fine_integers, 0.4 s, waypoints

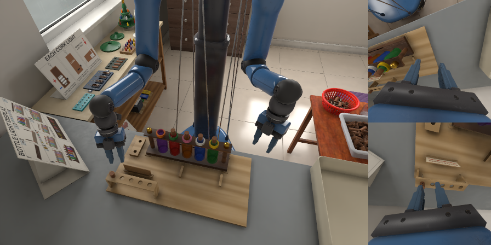R 559 -227 152, 25 10 -96, -36 93 1, 30. L 398 289 198, 18 -9 -98, 48 88 0, 46. Base. Camera 936 157 855, -65 -20 -74, -26 96 -3
55919,-22675,15218,-5247,28280,802,2954,39756,28897,19768,7259,28486,-698,4572,0,0,0

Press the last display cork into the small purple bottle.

58798,-24477,12944,-3844,28537,465,2954,39740,28897,19765,7261,28487,-700,4572,0,11,2
